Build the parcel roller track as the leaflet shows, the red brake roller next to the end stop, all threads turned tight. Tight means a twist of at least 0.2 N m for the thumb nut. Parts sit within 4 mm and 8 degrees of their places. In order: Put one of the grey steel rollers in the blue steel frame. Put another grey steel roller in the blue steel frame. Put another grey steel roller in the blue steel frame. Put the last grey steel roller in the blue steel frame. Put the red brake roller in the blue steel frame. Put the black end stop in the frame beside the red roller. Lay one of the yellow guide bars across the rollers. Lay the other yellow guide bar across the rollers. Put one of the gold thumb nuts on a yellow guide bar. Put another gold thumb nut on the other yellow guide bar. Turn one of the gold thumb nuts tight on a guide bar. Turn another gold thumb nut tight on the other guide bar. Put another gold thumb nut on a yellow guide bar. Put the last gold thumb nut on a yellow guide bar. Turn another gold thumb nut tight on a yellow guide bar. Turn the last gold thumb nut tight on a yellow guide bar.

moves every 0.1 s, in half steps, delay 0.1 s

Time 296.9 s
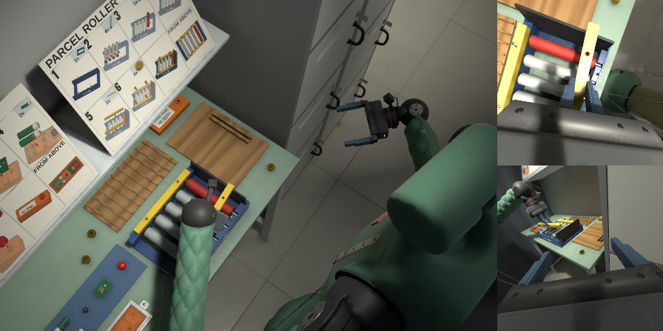C565 R584887464403519486486502599110e669897351 L491907398518592536585504448019e476878253

L510520468494510497500
L506526478494502497500
L504518490
hold
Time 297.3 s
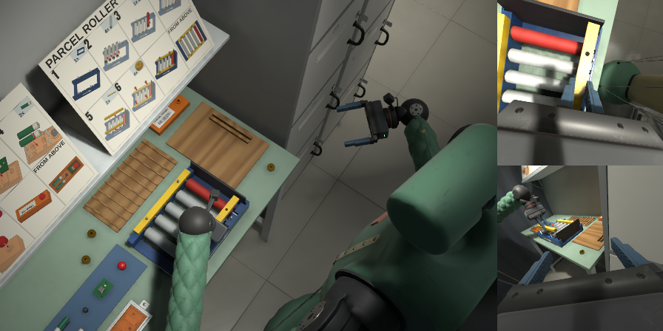C565 R584887464403519486486502599110e669897351 L492911392522592532582501442019e475876250

hold
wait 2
L503498500
L504498501
hold
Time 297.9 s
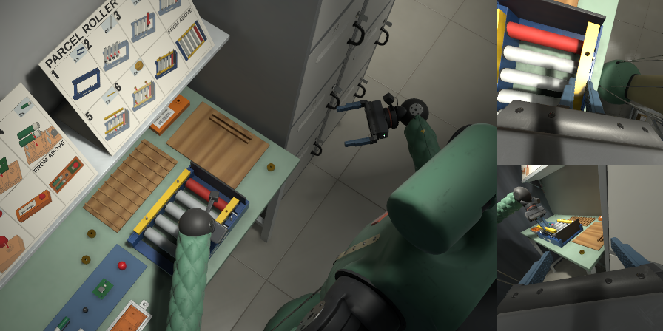C565 R584887464403519486486502599110e669897351 L492912392522592532582500443019e476876250

hold
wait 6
L514500491
L523502483
L522506485499498501500
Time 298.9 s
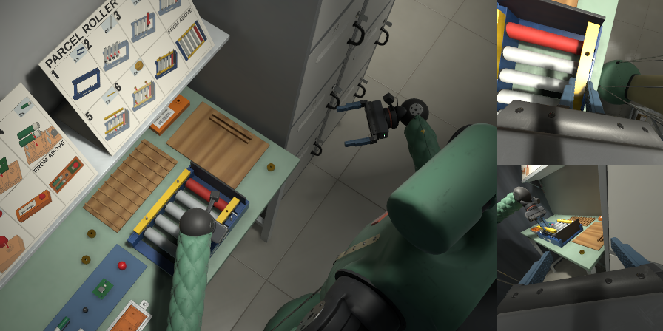C565 R584887464403519486486502599110e669897351 L493912392522592532582500443019e476877249

L514508491
L508512497
L504512498
L503506500
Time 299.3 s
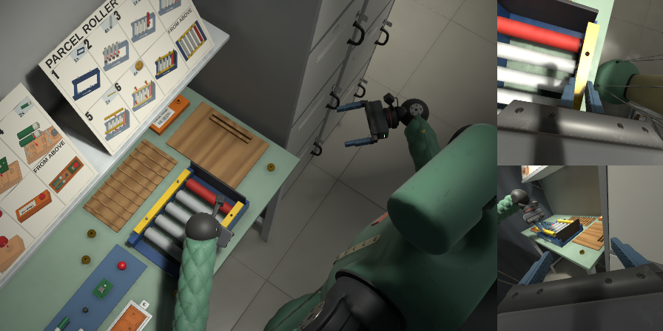C565 R584887464403519486486502599110e669897351 L496915390521592532583500443019e478877247

hold
hold
hold
L501508499
L501520499
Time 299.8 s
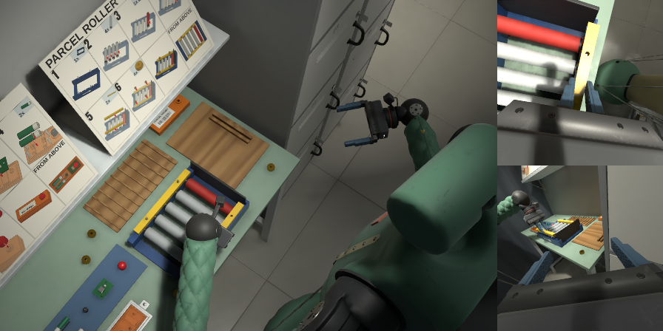C565 R584887464403519486486502599110e669897351 L496915390521592532582500443019e478877247

L501526499
L501522499
L501512499
hold
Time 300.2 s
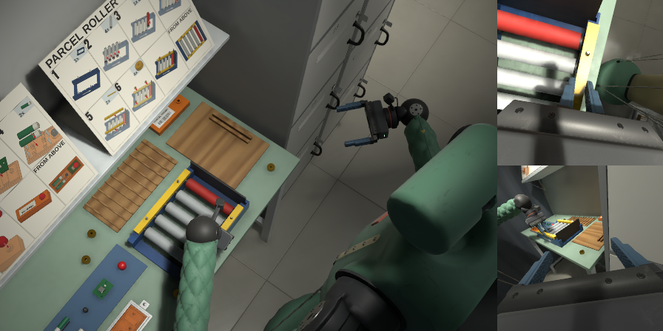C565 R584887464403519486486502599110e669897351 L496920389521592531582500443019e479878247

hold
L501498501500500500511
hold
hold
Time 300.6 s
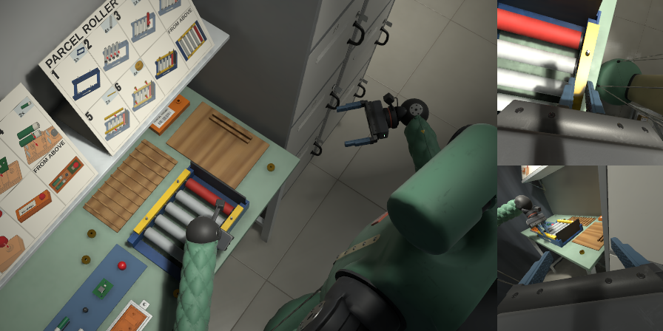C565 R584887464403519486486502599110e669897351 L496921389522592532582500443030e479878247

hold
R499496499499500501460 L501494499
R486488495497498506460 L501476496
R466474490495496509460 L497460492500498500510
R438456485490490518460 L485456478499486501500e499492483
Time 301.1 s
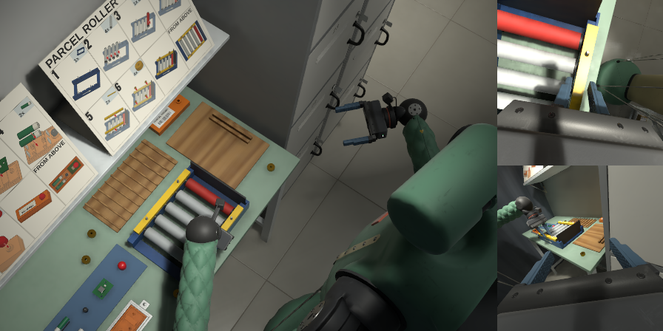C565 R582886463403516485485502599094e668897352 L496918389521592532583500444030e479878247

R420442478484486523460 L476466467497472503500
R409430466480482525476e433522523 L474480466496452504500
R416426456476480521500e436518517 L480490474494438503500
R424424444473476521500e440514513 L485494478494432503500
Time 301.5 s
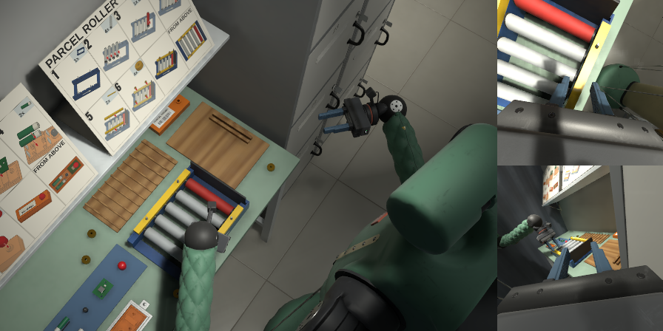C565 R563872457404497472472513595040e655901356 L490913383509594534596501471040e484878240

R430422440471472523500e453510514 L482494478493430505500
R437418435470470521500e491506527 L482496475493430502500
R441414434468468520500e496506531 L482498475493430502500
R453410436470464519500e476508532 L482498473494430500500
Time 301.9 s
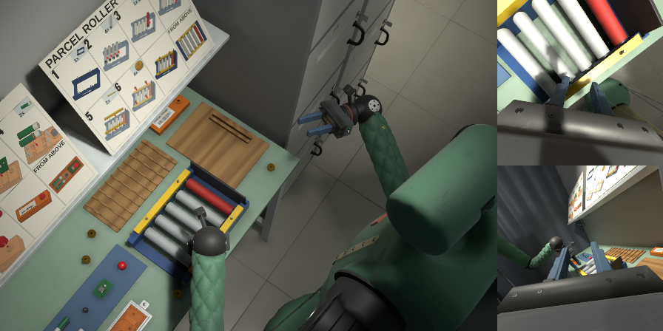C565 R549855444414476456450526583040e651903360 L486912378492595530598502521040e497884239

R463402440471460517500e456510531 L482498470494430497500
R478394437470456516500e459508528 L479498467494430497500
R500394435468456511500e468506520 L479498467494430497500
R522392437467454510500e481504515 L481498467497430497500
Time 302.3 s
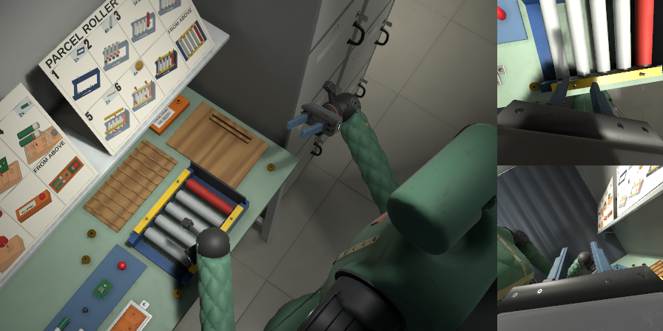C565 R543835431433456440426535557040e643904365 L481912372482596519576501565040e511891241

R540390441466452507500e489502515 L483498465498430496500
R547392448469448504500e493502526 L484496467500430494500
R544396454470444500500 L483498468501432493500
R528410463467440497500 L484498470501432493500
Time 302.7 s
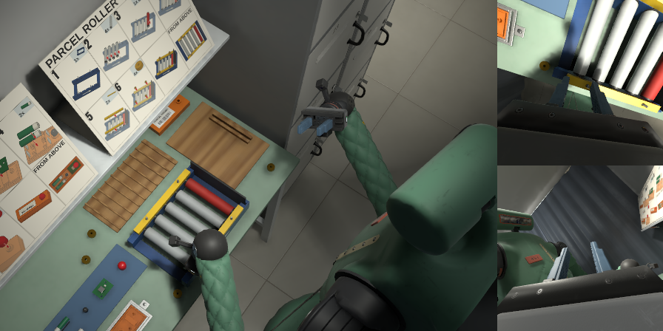C565 R550816421455442433412541524040e642904367 L478912365479597511541499591040e523895244

R510422474463440493500 L483500468501432493500
R491438492460442488500 L483500468502430491500
R478456510458446484500 L484500470504432493500
R463468529452452481500e469502507 L487500472507432493500
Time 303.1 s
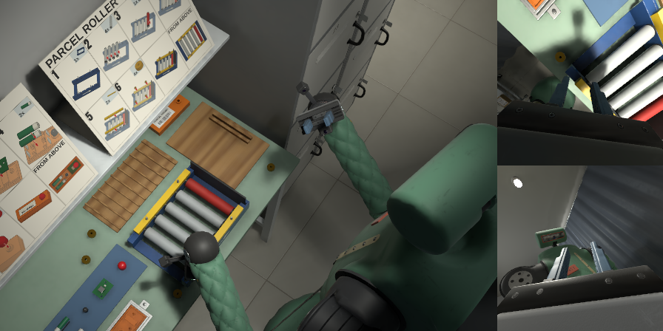C565 R549800417480424438417546469040e639905376 L473913358483598502487496599040e542901255

R448474545448456477500e465502500 L487500475508430494500
R435480563445460474500e463502502 L489500476510430492500
R426488576443464473500e465500503 L490502478510432492500
R422498589440472470500e469500499 L491504481511432494500
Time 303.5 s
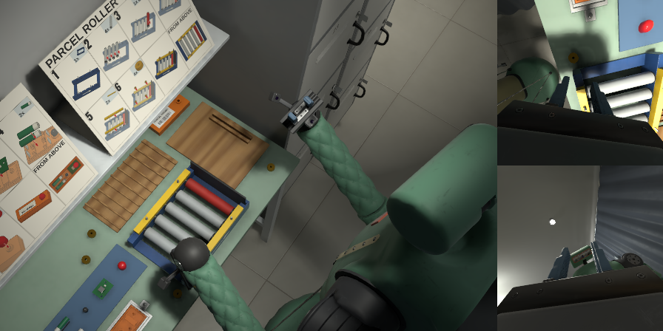C565 R539796427482410461436541434040e634905376 L471913354488599501446492584040e554903264

R420510597439480466500e479500497 L489506482511434494500
R424526601439490463500e490500493 L491508483510442495500
R429538603439496461500e498500493 L491512483507452495500
R433554598438502458500 L490530478501470493500
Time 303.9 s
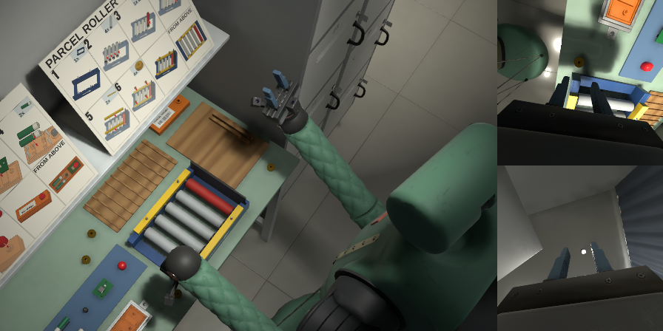C565 R520801450460408503455517412040e629905375 L468916350492600504413491548040e570904281

R441566589443508456500 L489544474494490489500
R443582584444512452500 L492550479491500489500
R450590573449514449500 L498542490494500492500
R452602562452512446500 L501524496
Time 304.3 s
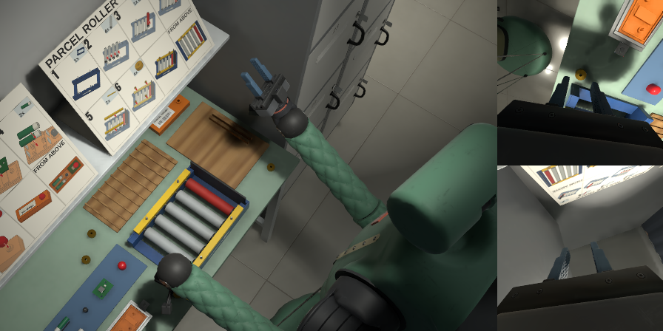C565 R508817467436433538452496412040e634905376 L466925346499600499410499544040e570904282

R456610549455506443500
R460620529457498440500 L503498500
R465626512459490438500
R473628489459484441500
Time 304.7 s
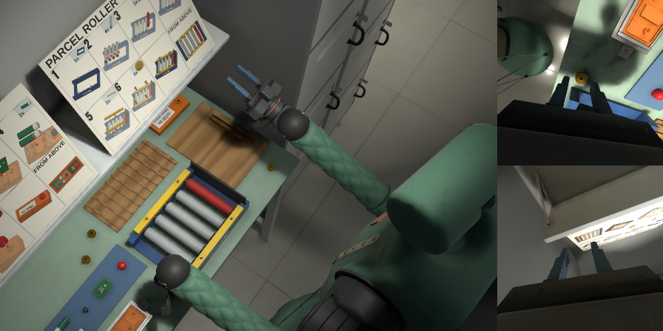C565 R500838474419471552449490415040e644904390 L466926346499600499410500544040e570904282

R479628473459480441500
R491624457460478442500e560442660
R500620446459476441500
R514614434459476441500
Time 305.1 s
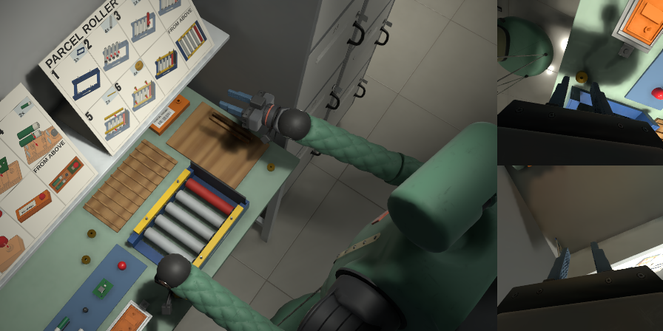C565 R496865468411520541455483412040e660896420 L466926346499600499410500544040e570904282

R526606429460476442500
R543602426460478440500
R559594432462484438500
R575584444467494438500
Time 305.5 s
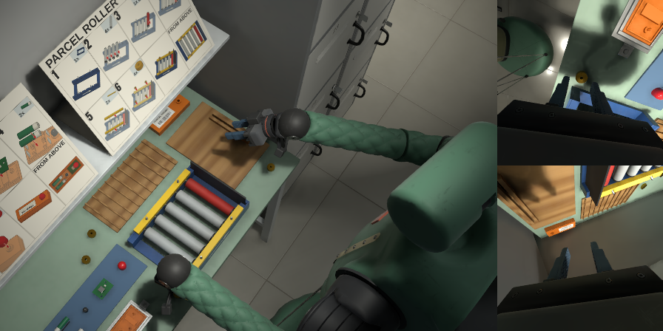C565 R505890453428568514459474413040e666884444 L466926346499600499410500544040e570904282

R590576460473502435500
R602566479482512433500
R606558499492518434500e492476541
R591560510499520442500e489478539
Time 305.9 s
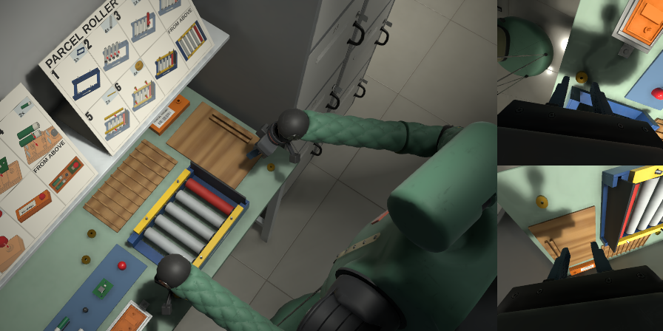C565 R525905448466594506443484419040e666880450 L467926346499600499410500544040e570904282

R570566515500516452500
R541574508494510462500
R521570498490504472500
R508560494489500479500
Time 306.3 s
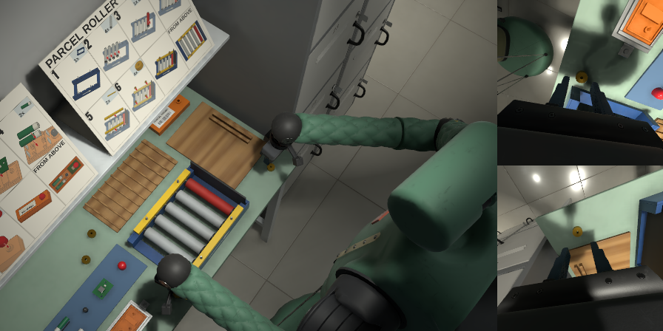C565 R535918450492600504435498424040e664879453 L467926346499600499410500544040e570904282

R504546496491500486500
R503524497
hold
R500498497
